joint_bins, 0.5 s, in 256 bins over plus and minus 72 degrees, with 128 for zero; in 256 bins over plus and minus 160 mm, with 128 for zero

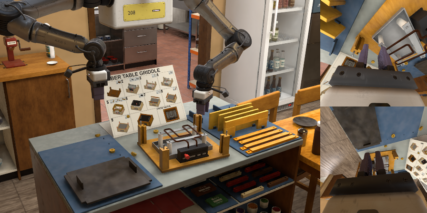R joints 66 74 -96 129 66 -73 -25, 341 -339 334, 1 -1 -100, -99 10 -1, 13. L joints 31 41 -78 111 39 -80 -81, 324 163 159, 0 0 -100, 47 -88 0, 28. Torso joints 653. Base. Camera 1614 -820 846, -80 47 -38, 51 86 0

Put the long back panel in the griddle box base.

128 128 128 128 128 128 128 34 116 148 138 136 128 138 154 74 128 128 128 128
